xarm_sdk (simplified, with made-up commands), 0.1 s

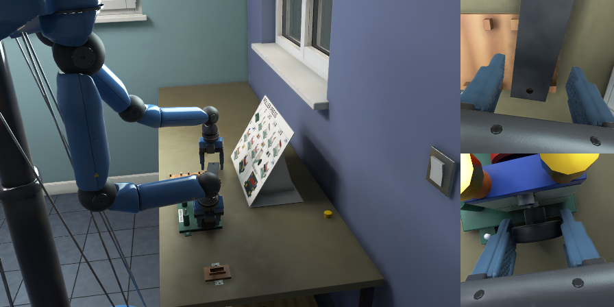R 410 -124 46, 16 45 -88, 94 -33 0, 49. L 591 226 57, 0 1 -100, 87 -49 0, 69. Base. Camera -72 -1278 868, 40 81 -42, 89 -46 -3
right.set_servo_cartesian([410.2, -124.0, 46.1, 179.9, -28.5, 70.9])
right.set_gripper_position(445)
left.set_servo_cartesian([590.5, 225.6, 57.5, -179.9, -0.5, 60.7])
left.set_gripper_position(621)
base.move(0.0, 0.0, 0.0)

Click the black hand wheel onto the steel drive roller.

right.set_servo_cartesian([415.7, -108.1, 45.7, 180.1, -29.8, 70.8])
right.set_gripper_position(357)
left.set_servo_cartesian([591.9, 229.3, 55.3, -179.9, -0.2, 60.8])
base.move(-0.1, -0.1, 0.0)
